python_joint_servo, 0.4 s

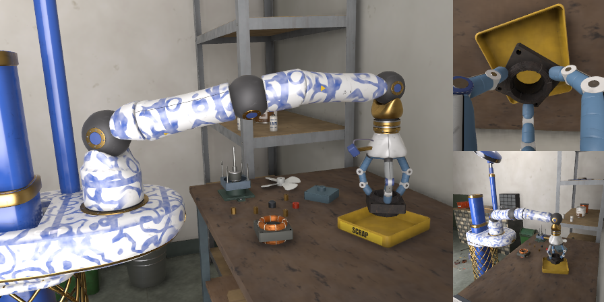R joints 26 74 56 33 -53 86 -62, 696 -148 97, 1 0 -100, 46 89 0, 64, tips 0 -39 146, 34 20 146, -35 20 146. Torso joints 513. Base. Camera 117 -959 420, 22 95 -21, 97 -24 -5
arm.servo_j([0.460, 1.292, 0.979, 0.571, -0.931, 1.500, -1.087])
arm.gripper.move(0.064)
arm.move_thumb(0.000, -0.039, 0.146)
arm.move_index(0.034, 0.020, 0.146)
arm.move_middle(-0.035, 0.020, 0.146)
torso.move(0.513)
base.move(0.000, 0.000, 0.000)

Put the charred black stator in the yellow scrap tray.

arm.servo_j([0.465, 1.288, 0.975, 0.591, -0.933, 1.487, -1.075])
arm.gripper.move(0.049)
arm.move_thumb(0.000, -0.017, 0.139)
arm.move_index(0.007, 0.004, 0.136)
arm.move_middle(-0.007, 0.002, 0.134)
